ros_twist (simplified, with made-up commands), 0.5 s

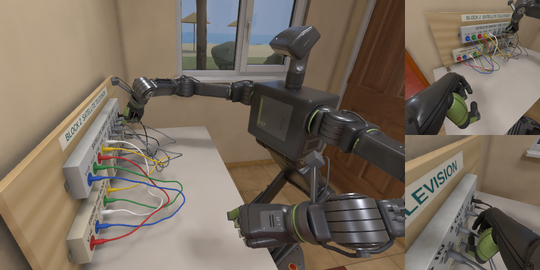R 629 -322 205, 51 0 -86, -28 -94 -17, 6, tips 18 32 107, 18 62 108, 6 43 74, -10 40 66, -21 39 60. L 446 298 190, -29 -50 -82, -87 49 0, 10, tips 17 -29 106, 17 -65 108, 6 -44 74, -10 -40 66, -22 -39 60. Base. Camera 707 537 574, -43 -78 -45, -88 46 3

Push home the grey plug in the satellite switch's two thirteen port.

right_twist: {linear: {x: 0.000, y: 0.000, z: -0.003}, angular: {x: 0.00, y: 0.00, z: 0.00}}
right_gripper: {position: 0.002}
right_thumb: {thumb_x: 0.001, thumb_y: 0.011, thumb_z: 0.000}
right_index: {index_x: 0.003, index_y: -0.010, index_z: 0.000}
right_middle: {middle_x: 0.000, middle_y: 0.000, middle_z: 0.000}
right_ring: {ring_x: 0.000, ring_y: 0.000, ring_z: 0.000}
right_little: {little_x: 0.000, little_y: 0.000, little_z: 0.000}
left_twist: {linear: {x: 0.000, y: 0.000, z: 0.000}, angular: {x: 0.00, y: 0.00, z: 0.00}}
left_gripper: {position: 0.010}
left_thumb: {thumb_x: 0.000, thumb_y: 0.000, thumb_z: 0.000}
left_index: {index_x: 0.000, index_y: 0.000, index_z: 0.000}
left_middle: {middle_x: 0.000, middle_y: 0.000, middle_z: 0.000}
left_ring: {ring_x: 0.000, ring_y: 0.000, ring_z: 0.000}
left_little: {little_x: 0.000, little_y: 0.000, little_z: 0.000}
cmd_vel: {linear: {x: 0.000, y: 0.000}, angular: {z: 0.000}}
